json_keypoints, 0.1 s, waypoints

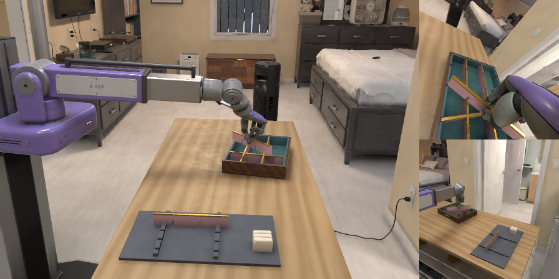R 723 243 104, 0 0 -100, 61 79 0, 1, tips 15 39 122, 23 56 121, 7 55 123, -8 29 64, -17 31 56. Base. Camera 894 -1112 618, -22 91 -35, 97 24 0
{"arm": {"points": [722.8, 243.4, 223.9, 716.6, 234.5, 103.9, 729.4, 251.2, 103.8], "thumb": [14.9, 39.4, 121.8], "index": [22.9, 55.8, 121.4], "middle": [6.5, 55.1, 123.0], "ring": [-8.1, 29.0, 63.9], "little": [-17.1, 31.3, 56.4]}, "base": [0.0, 0.0, 0.000]}

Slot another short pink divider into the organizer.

{"arm": {"points": [725.6, 289.4, 224.3, 721.7, 280.8, 104.3, 730.5, 298.7, 104.4], "thumb": [14.9, 47.4, 118.8], "index": [22.5, 53.5, 120.3], "middle": [6.1, 49.9, 120.7], "ring": [-8.6, 29.3, 62.3], "little": [-16.4, 31.3, 57.2]}, "base": [0.1, 0.8, 0.000]}
